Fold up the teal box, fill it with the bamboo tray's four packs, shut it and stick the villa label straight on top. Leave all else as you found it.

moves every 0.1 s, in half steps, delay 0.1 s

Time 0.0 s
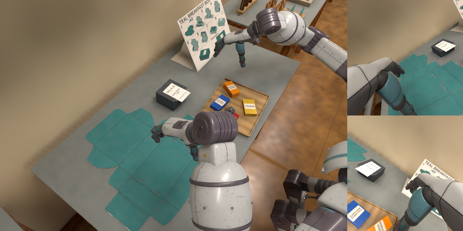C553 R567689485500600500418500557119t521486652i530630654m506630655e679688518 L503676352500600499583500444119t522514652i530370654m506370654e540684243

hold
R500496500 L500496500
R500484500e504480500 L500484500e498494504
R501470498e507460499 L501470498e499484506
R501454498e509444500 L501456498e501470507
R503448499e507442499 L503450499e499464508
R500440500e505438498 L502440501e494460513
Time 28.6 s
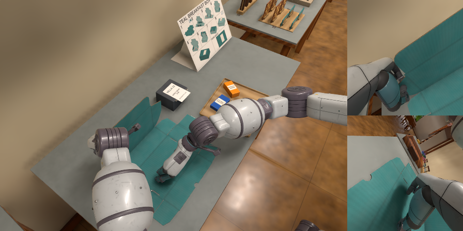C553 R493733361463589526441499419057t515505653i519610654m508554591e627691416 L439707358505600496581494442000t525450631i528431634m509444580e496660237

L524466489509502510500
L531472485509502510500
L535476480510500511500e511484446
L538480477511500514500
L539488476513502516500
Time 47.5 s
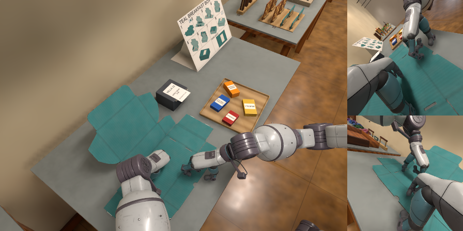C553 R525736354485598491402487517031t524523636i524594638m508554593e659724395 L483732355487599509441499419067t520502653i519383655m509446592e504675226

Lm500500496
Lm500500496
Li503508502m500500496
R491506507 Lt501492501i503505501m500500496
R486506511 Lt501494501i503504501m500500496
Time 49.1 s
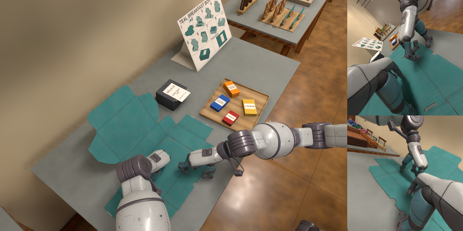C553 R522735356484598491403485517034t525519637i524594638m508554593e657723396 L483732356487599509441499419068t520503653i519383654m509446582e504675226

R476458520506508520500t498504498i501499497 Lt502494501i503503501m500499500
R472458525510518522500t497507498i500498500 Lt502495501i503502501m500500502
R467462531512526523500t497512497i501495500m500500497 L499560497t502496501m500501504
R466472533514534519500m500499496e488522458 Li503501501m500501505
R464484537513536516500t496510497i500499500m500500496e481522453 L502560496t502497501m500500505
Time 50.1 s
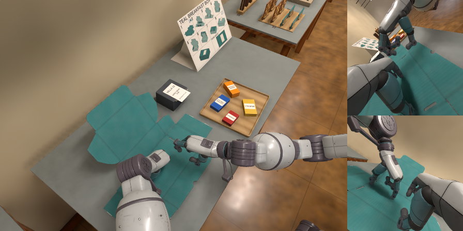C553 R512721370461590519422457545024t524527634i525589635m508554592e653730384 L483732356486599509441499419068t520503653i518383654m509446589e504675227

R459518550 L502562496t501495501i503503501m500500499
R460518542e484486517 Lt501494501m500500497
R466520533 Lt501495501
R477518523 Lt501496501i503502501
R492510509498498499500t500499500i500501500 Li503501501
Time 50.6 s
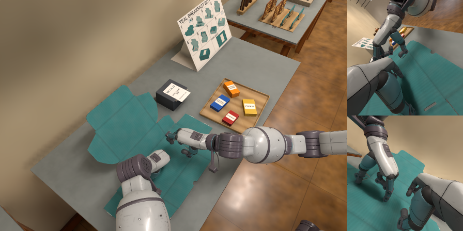C553 R504724382463591521422457546025t524526633i525590635m508554593e649727387 L483732356486599509441499419068t520503653i519383654m509446587e504675227

R512494492499492497500 Lt501497501m500500501
R528480481499484497500t500499500i500501500 L502560496t501496501
R536466478498476495500t500497501i499503501 Lt501493501i503504501
R536460483498470490500t500499500i500501500 Lt501490501i503508502m500500497
R530462491498466488500t499496504i499504504e519460572 Lt501488501i503509502m500500496
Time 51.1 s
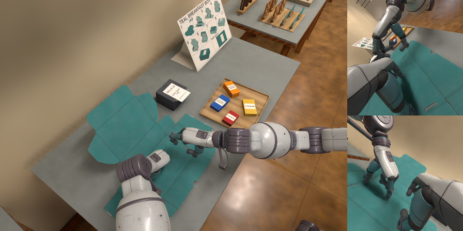C553 R510719378463591516416459536029t524524634i524592636m508554593e652725391 L483732356486599509441499419068t520503653i518383654m509446588e504675227

R523472497500464491500t499497503i499502503e522454575 Lt501489501m500500496
R521476502501462492500t497497505i498504506e525452574 Lm500500496
R519478506503460493500t499499502i499501502e524450569 L502560496m500500496
R520480509503460493500t498498505i499503505e524446569
R521486511502462494500t500499502i500501501e528444567 Lt501490501i503508501m500499498
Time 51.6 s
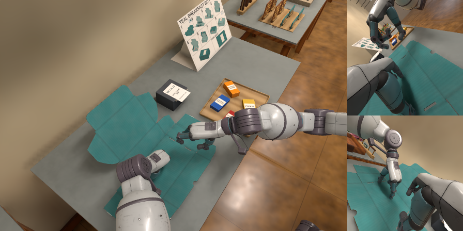C553 R517710376465594508407465507034t522521639i523596642m508554593e658714408 L483732356486599509441499419068t520503653i518383655m509446581e504675226

R526492516502462494500t499497506i499503506e533444565 Li503507501
R531498520503462493500t501499501i500500501 Lt501491501m500499499
R535504526503462493500t500496506i499503505 Lt501493501i503505501
R537508529504462495500t500499501i500501501 Lt501494501i503504501m500500502
R539512535504462495500t499496506i499503505 Lt501495501i503503501m500501504
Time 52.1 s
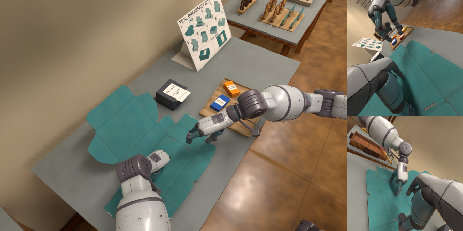C553 R527708379468595502408470475041t522516646i522601648m508554593e666701424 L483732356486599509441499419069t520503653i518382654m509445579e504675227

R539514535505462493500t500499502i500500501 Lt501496501i503502501m500501505
R539512535505462493500t500499504i500502504 Lm500501505
R540514533506462496500t500499502i500501502 Lt501497501i503501501m500500504
R539514535506462496500t500498503i500502503 Lm500500504
R539514535505462493500t501498502i500500501
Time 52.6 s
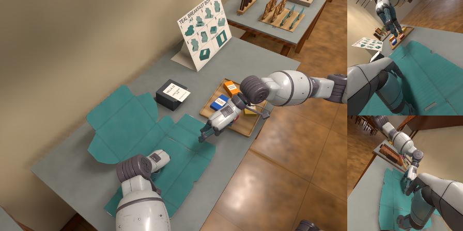C553 R539710386471596498420475445045t522514651i521603653m508554593e678688434 L483732356486599509441499419068t520503653i518383654m509446587e504675227

R538512534505462493500t501497502i500502502 Lm500500503
R538518532507462494500t501498501i500501501
R536534529507466494500t499498500i500502500
R528552525505470493500i500501500
R514566517502482494500t499499500
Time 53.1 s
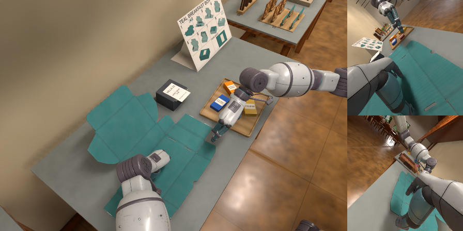C553 R549713393475597496439481423049t522510653i521605654m508554593e683683437 L483732356486599509441499419068t520503653i518383654m509446590e504675227

R502566510
R496546505
Lm500500499
hold
Lt501496500i503502501
hold
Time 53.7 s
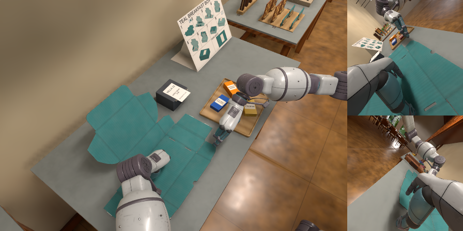C553 R552724395477597495445483418051t521509653i521606655m508554593e685686435 L483732356486599509441499419068t520503653i518383654m509446589e504675227

hold
Lt501497501i503501501
R491508505
R489510506
Re495496502 Lm500500501
hold
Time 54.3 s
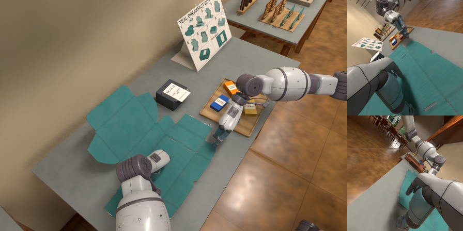C553 R551724395477597495445483419051t521509653i521606655m508554593e684686435 L483732356486599509441499419068t520503653i518383654m509446589e504675227

hold
Lt501496501i503502501
R492506503 Lm500500499
R488506497498504499500t500501500i500499500 Li503503501m500500498
R475504483495518496500t500505500i500495500m500500498 Lt501494501i503504501m500500497
R462500468493532495500t500502500i500498500m500501500 Lt501493501i503505501m500500496
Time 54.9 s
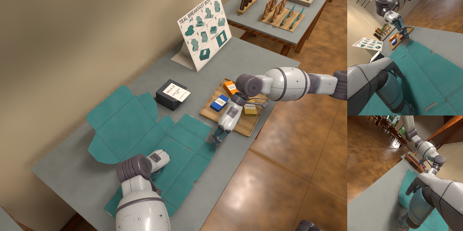C553 R551724395477597495444483419050t521509653i521606655m508554593e684686435 L483732356486599509441499419068t520503653i518383654m509446589e504675227

R454498460494538493500t500505500i500495500m500500499 Lm500500496
R454498460494538493500t500500499i500500499m500500501 Lm500500497
R454498460493538495500t500501499 Lt501495500i503504501
R455498459493540495500t501504500i501496500m500500499 Li503503501
R455498459493540495500t500500499i500499496m500500501 Lt501496501i503502501m500500502
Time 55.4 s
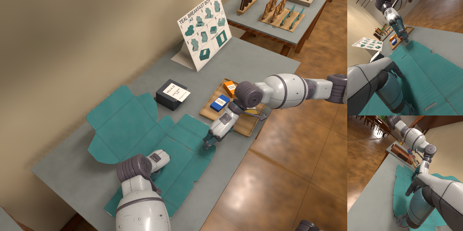C553 R541723385481598496421483441045t521513653i521602654m508554593e677689433 L483732356486599509441499419068t520503653i519383654m509446584e504675227

R454500460494540493500t500502494i500498494m500500501 Lt501496501m500500503
R454500460494540493500t500504500i500497500m500500499 Lt501497501i503501501m500500503
R455502459493540495500t500497501i500502499m500500499 Lm500500503
R458508456493538495500t500499498i501499495m500500501 Lm500500503
R463518449492538494500t500501493i501499492m500500501
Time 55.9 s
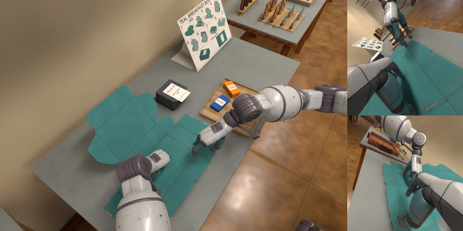C553 R531722374485599497405485472040t522516652i522599651m508554592e666698426 L483732356486599509441499419068t520503653i518382654m509446587e504675227

R469526445491538496500t500502493i501498493 Lm500500502
R474536441488538497500t501504490i501497492e471560435
R476544439487538499500t502504491e476562429
R479548447489534500500t501505499i501495499m500500499e484556432
R486552468494520499500t500500499i500499500m500500499
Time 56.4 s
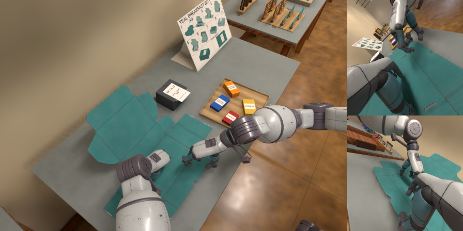C553 R525727359486599492401486506033t523521639i524594638m508554593e657712411 L483732356486599509441499419068t520503653i518383654m509446590e504675227

R490546489498508499500t500500498i500501500m500500501 Lm500500501
R493530501t500500496i500502499m500500501
hold
hold
hold
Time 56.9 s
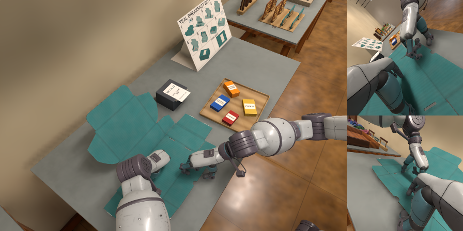C553 R524735355485598491402486515032t523522636i524594638m508554593e657718404 L483732356486599509441499419068t520503653i518382654m509446591e504675227

R494508504
R494510504
R496512505
R496512505
R496512505
R494514504
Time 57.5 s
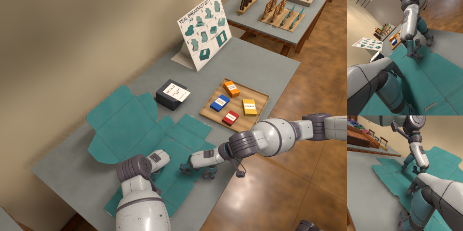C553 R524736355485598491402486515032t523522636i524594638m508554593e657718404 L483732356486599509441499419068t520503653i518382654m509446591e504675227

R494516504
R494504504t500499501
hold
hold
hold
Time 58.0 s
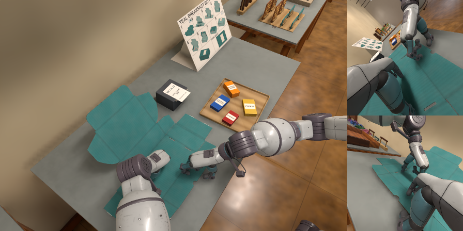C553 R524736355485598491402487515032t524522636i524594638m508554593e657718404 L483732356486599509441499419068t520503653i518382654m509446591e504675227

R495506502
hold
R492508503
R485508509
R481508514
R478508515
R482508512
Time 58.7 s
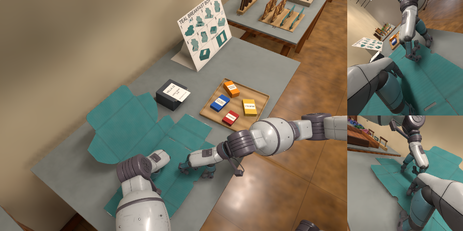C553 R522736356485598491402487515032t524522636i524594638m508554593e656718404 L483732356486599509441499419068t520503653i518382654m509446591e504675227

hold
Rt499502500
hold
Rt498503500
hold
R488500508501500503500t497503499
R484484513500500509500i500499499
R481468518503504514500t498504498
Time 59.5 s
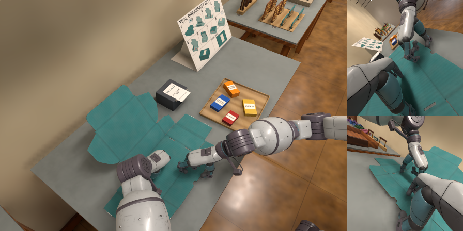C553 R521735356485598491402486515034t525520637i524594638m508554593e655717404 L483732356486599509441499419068t520503653i518382654m509446591e504675227

R478460521505508519500t497503499i500499498
R474460526508516521500t497504499i500499500m500500499
R471464531510526522500t497506499i500497500m500500498
R470474535514532519500m500500496e492524464
R468484534514536517500e483524458
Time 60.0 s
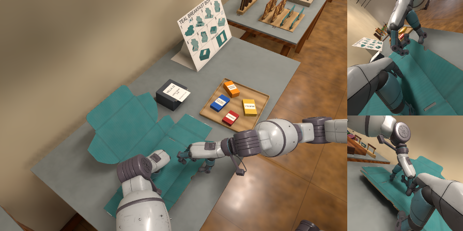C553 R518724361468595500409469527033t528519637i524591637m508554592e657720401 L483732356486599509441499419068t520503653i518382654m509446591e504675227

R465494541516536513500 L502562496
R463502549514534513500m500500499
R462510558512526507500
R464510558508514501500t499504500i500499500m500500499
R461516559503506497500t499505499i500498499m500500499e480484515
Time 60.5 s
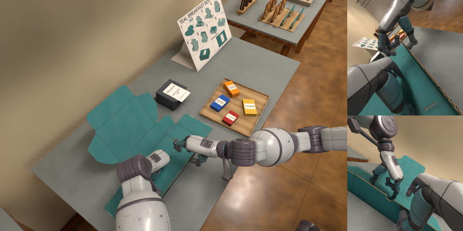C553 R511720371462590519422457545030t525522636i524590637m508554589e652725392 L483732356486599509441499419068t520503653i518382654m509446591e504675226

R456518555502502496500m500500498
R457520549t499502498i500501499m500500505
R461522540t499503496m500500505
R471518527t499503497
Rt499503498
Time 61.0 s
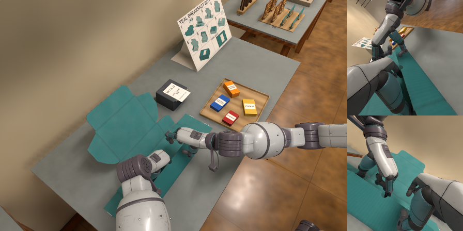C553 R503724382464591521421459546028t525524634i525590635m508554592e648721395 L483732356486599509441499419068t520503653i518382654m509446591e504675226

R504496502500494500500
R522484490500486500500t498501499i500502500e527490529
R534470482499476497500t498500501i500503501
R537464481497470492500t499500500i500501499
R531462489498466488500t498497504i499503503
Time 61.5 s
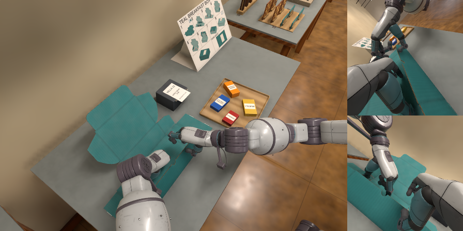C553 R509719379463591517416459537028t524525633i525592636m508554593e651720399 L483732356486599509441499419068t520503653i518382654m509446591e504675226

R523468497500462489500t498498502i500501500
R521474502501462492500t497495507i499503505
R520478504501462494500t501498502i500501501
R522480505503460493500t500496506i498503507
R523484508503460493500t499499503i499500501e530436567
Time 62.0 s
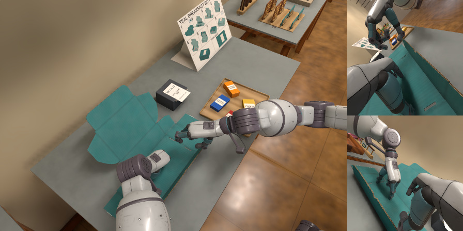C553 R516710377465593507407465508034t522521638i524595639m508554593e657709414 L483732356486599509441499419068t520503653i518382654m509446591e504675226

R527488514503460493500t499497505i499503505
R531496520502462494500t499498503i500500501
R535502524504462495500t501497505i499504506
R538510528504460495500i500501501
R540512533505460493500t500498504i499503506
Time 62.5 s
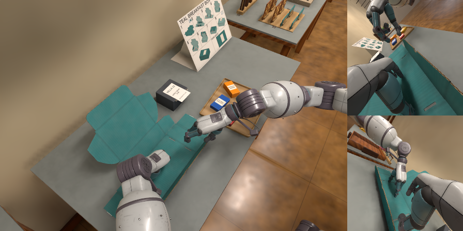C553 R525708380468595502408469476040t521516646i522600647m508554593e666694429 L483732356486599509441499419068t520503653i518382654m509446591e504675226

R541512535505462493500i500500501
R542512534505462493500t500499503i500502505
R540514533505462493500t502499502i500501501
R540512533504462495500t500498503i499503505
R540514533506462496500t498498502i500500501
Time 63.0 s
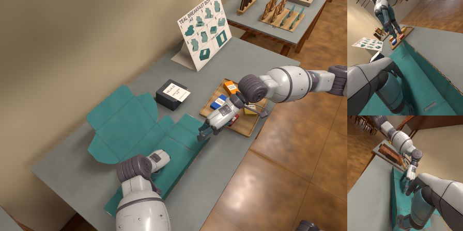C553 R537709387472596497420475445044t523514651i522602652m508554593e676681438 L483732356486599509441499419068t520503653i518382654m509446591e504675226

R540512533507462494500t501496502i500503502
R541514531507462494500t502498501i500501501e514474513
R535528530505464493500t500497500i500503501
R532548527504468495500
R519564517502478494500t499499500
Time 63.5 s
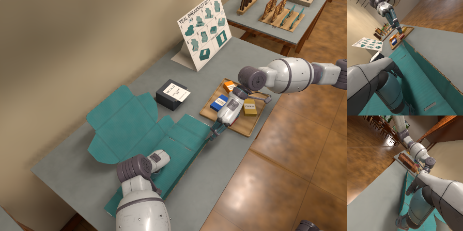C553 R548713394475597495440481422050t522510653i521606655m508554593e682675441 L483732356486599509441499419068t520503653i518382654m509446591e504675226

R505568509
R497552503
hold
hold
hold
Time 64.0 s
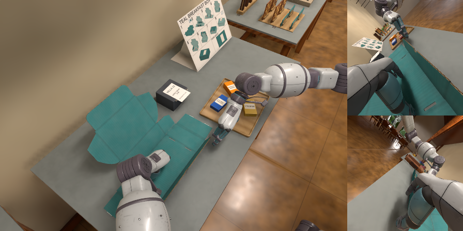C553 R551724395477597494446482418051t522509653i521606655m508554593e683679439 L483732356486599509441499419068t520503653i518382654m509446591e504675226

hold
R477522514
R462536527
R452536536
R452522540499500497500e462502497
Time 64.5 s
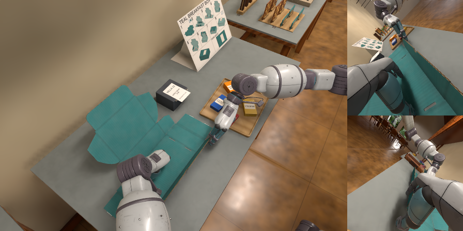C553 R547727398478597494446482418051t522509653i521606655m508554593e681680438 L483732356486599509441499419068t520503653i518382654m509446591e504675226

R451510538499500497500e457496499
R452504536497500497500e454494500
R447500527496500494500
R442500523497502492500
R432498510497502492500
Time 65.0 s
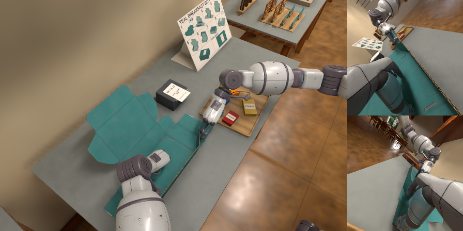C553 R536728406481598491446482418051t522509653i522606655m508554593e669680438 L483732356486599509441499419068t520503653i518382654m509446591e504675226

R429500498495502491500
R431494479493500491500
R438490462493500491500i499501500
R454490445495500491500e448492488
R468492438496500494500e465492491
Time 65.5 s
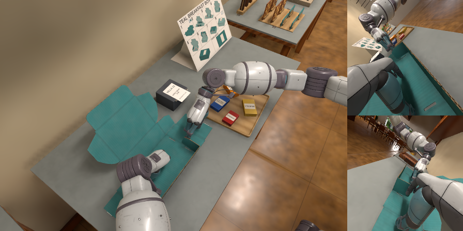C553 R522725401488598486444482419051t522509653i521606655m508554593e651680434 L483732356486599509441499419068t520503653i518382654m509446591e504675226

R483498438
R492502448 L502562496
R499502493
R500494541
R506484581501502503500
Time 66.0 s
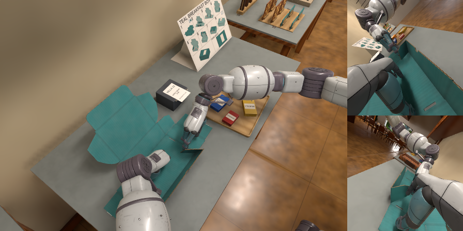C553 R520723391489598486444482419051t522509653i521607655m508554593e646679433 L483732356486599509441499419068t520503653i518382654m509446591e504675227

R515482596503500503500
R520490609e530478522
R517506612499500497500e517480516
R503518615498500495500e493484506
R484524611496500494500e467486496
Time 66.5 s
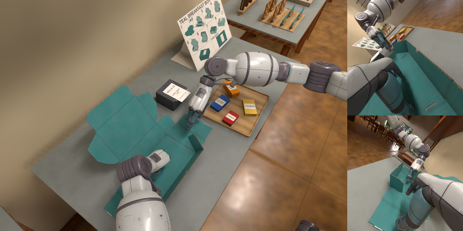C553 R525719416488598486444482419051t522509653i521607655m508554593e652675437 L483732356486599509441499419068t520503653i518382654m509446591e504675227

R457526604e434482487
R435526594498502495500
R420524574499504493500
R416524557498508490500
R425522542498508488500
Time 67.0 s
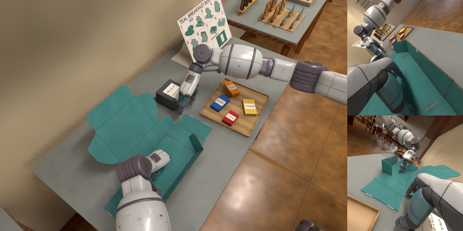C553 R514724438492598482442481421051t522509653i521607655m508554593e635671432 L483732356486599509441499419068t520503653i518382654m509446591e504675226

R441518525500506491500
R453522512t490502500
R456526505498496495500t483504500m500500502
R456528505496494494500t480507500
R454530502495492491500t476509500 L501564498
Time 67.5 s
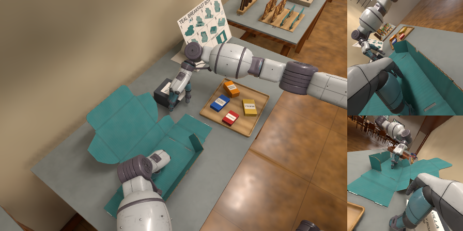C553 R506724442494598482435482426058t537502652i521607655m509554590e620666425 L483732356486598510442500419069t519504653i518383654m509446591e504675227

R449534502t474512500m500501504
R449536497495488491500t472514500m500501505 L498566499
R461538465493484491500t474515499
R485540435493482486500t478516499 L498568499
R507542424495478487500t484513499m499501507
